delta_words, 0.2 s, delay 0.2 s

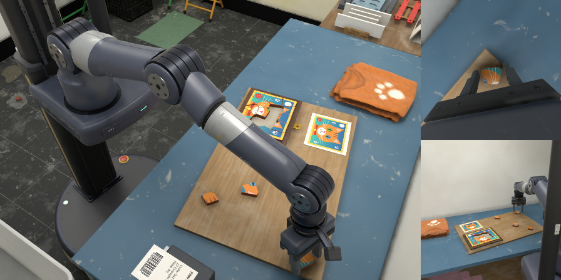R 212 761 320, 14 97 -18, -81 0 -58, 55. Base. Camera 798, 0 75 66, 100 0 0

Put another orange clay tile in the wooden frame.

R down 4 tipaway 0 close 11 B500500500
